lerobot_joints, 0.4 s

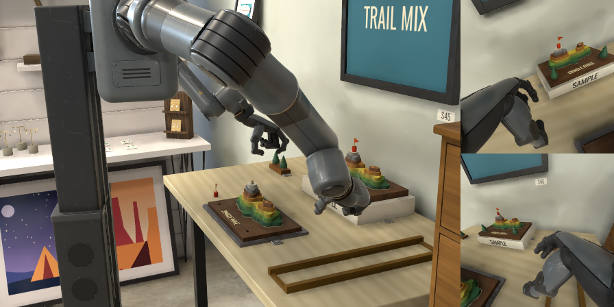R joints 43 78 -82 114 128 -3 -7, 461 -165 120, -16 65 -74, 97 24 0, 64, tips 17 6 124, 27 87 125, 6 87 125, -13 41 66. L joints -17 85 -39 124 -5 -30 111, 399 302 113, 5 -31 -95, -96 -28 4, 23, tips 17 -19 108, 26 -74 109, 6 -43 75, -13 -40 67. Torso joints 834. Base. Camera 111 -1261 566, 10 96 -27, 99 -11 -3
{"right_j1.pos": 43.2, "right_j2.pos": 78.4, "right_j3.pos": -82.0, "right_j4.pos": 113.5, "right_j5.pos": 128.0, "right_j6.pos": -3.3, "right_j7.pos": -7.5, "right_grip.pos": 67, "right_thumb_x.pos": 16.9, "right_thumb_y.pos": 6.4, "right_thumb_z.pos": 123.8, "right_index_x.pos": 27.2, "right_index_y.pos": 86.6, "right_index_z.pos": 124.7, "right_middle_x.pos": 5.6, "right_middle_y.pos": 87.2, "right_middle_z.pos": 124.5, "right_ring_x.pos": -13.1, "right_ring_y.pos": 40.6, "right_ring_z.pos": 66.4, "left_j1.pos": -17.4, "left_j2.pos": 84.7, "left_j3.pos": -38.9, "left_j4.pos": 124.4, "left_j5.pos": -5.3, "left_j6.pos": -29.7, "left_j7.pos": 110.8, "left_grip.pos": 23, "left_thumb_x.pos": 17.3, "left_thumb_y.pos": -19.5, "left_thumb_z.pos": 107.8, "left_index_x.pos": 26.4, "left_index_y.pos": -73.5, "left_index_z.pos": 108.9, "left_middle_x.pos": 5.6, "left_middle_y.pos": -43.5, "left_middle_z.pos": 75.0, "left_ring_x.pos": -13.1, "left_ring_y.pos": -40.3, "left_ring_z.pos": 66.7, "t1.pos": 834.0, "forward.pos": 0.0, "left.pos": 0.0, "turn_left.pos": 0.0}

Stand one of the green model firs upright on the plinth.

{"right_j1.pos": 43.1, "right_j2.pos": 78.4, "right_j3.pos": -81.8, "right_j4.pos": 113.5, "right_j5.pos": 128.1, "right_j6.pos": -3.4, "right_j7.pos": -7.5, "right_grip.pos": 67, "right_thumb_x.pos": 16.8, "right_thumb_y.pos": 6.6, "right_thumb_z.pos": 123.8, "right_index_x.pos": 27.6, "right_index_y.pos": 86.4, "right_index_z.pos": 124.8, "right_middle_x.pos": 5.6, "right_middle_y.pos": 87.5, "right_middle_z.pos": 124.5, "right_ring_x.pos": -13.4, "right_ring_y.pos": 40.7, "right_ring_z.pos": 65.9, "left_j1.pos": 8.3, "left_j2.pos": 93.9, "left_j3.pos": -62.0, "left_j4.pos": 104.1, "left_j5.pos": 7.3, "left_j6.pos": 7.0, "left_j7.pos": 98.5, "left_grip.pos": 23, "left_thumb_x.pos": 17.3, "left_thumb_y.pos": -19.4, "left_thumb_z.pos": 107.7, "left_index_x.pos": 26.0, "left_index_y.pos": -73.6, "left_index_z.pos": 108.9, "left_middle_x.pos": 5.6, "left_middle_y.pos": -43.5, "left_middle_z.pos": 75.1, "left_ring_x.pos": -13.2, "left_ring_y.pos": -39.8, "left_ring_z.pos": 66.1, "t1.pos": 833.7, "forward.pos": 0.0, "left.pos": 0.0, "turn_left.pos": 0.0}
